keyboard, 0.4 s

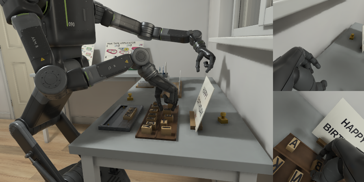R 109 260 726, 0 100 0, 99 0 -16, 15, tips 15 26 125, 15 69 126, 6 43 74, -10 41 66, -22 39 60. L 336 161 1003, -35 86 -37, -72 0 69, 19, tips 15 -23 124, 15 -70 125, 6 -44 75, -10 -40 66, -21 -39 60. Base. Camera 292, -1 25 97, 100 4 0

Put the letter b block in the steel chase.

R> a1 r16 x15 thumb 1 13 -4 index 2 -10 -2 middle 0 0 -5 ring 0 0 -4 little 1 0 -3
